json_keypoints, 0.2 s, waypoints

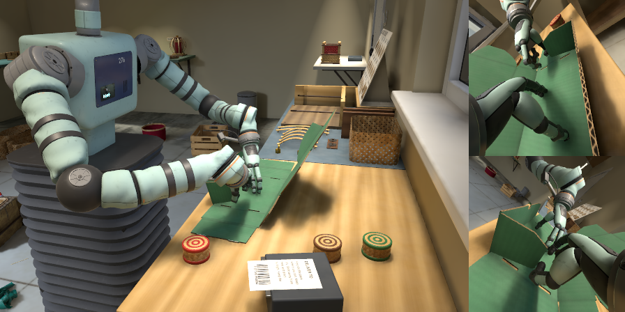R 481 -66 831, 2 27 -96, 17 95 27, 14, tips 22 23 85, 14 64 92, 5 34 57. L 474 48 814, 2 -2 -100, -49 87 -3, 79, tips 12 6 104, 18 -85 105, 4 -86 106. Base. Camera 702 -930 1279, -25 90 -35, 96 26 -2
{"right": {"points": [478.5, -99.5, 946.2, 477.6, -82.4, 826.3, 483.4, -50.6, 835.5], "thumb": [21.7, 22.7, 85.4], "index": [13.6, 63.5, 91.8], "middle": [5.2, 34.3, 57.4]}, "left": {"points": [471.6, 49.9, 933.7, 449.6, 90.6, 812.3, 498.8, 4.4, 815.1], "thumb": [12.3, 6.3, 103.5], "index": [17.8, -85.3, 105.1], "middle": [3.6, -85.9, 105.6]}, "base": [0.0, 0.0, 0.000]}

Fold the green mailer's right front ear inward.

{"right": {"points": [483.4, -125.8, 944.7, 487.1, -111.9, 823.9, 499.2, -75.8, 834.9], "thumb": [15.7, 16.7, 90.4], "middle": [5.2, 35.7, 61.2]}, "left": {"points": [473.7, 46.8, 922.7, 450.2, 88.1, 802.4, 498.5, 4.2, 803.1], "thumb": [16.3, 1.7, 104.0], "index": [18.0, -85.1, 105.0], "middle": [0.6, -89.9, 105.6]}, "base": [0.5, -0.1, 0.000]}
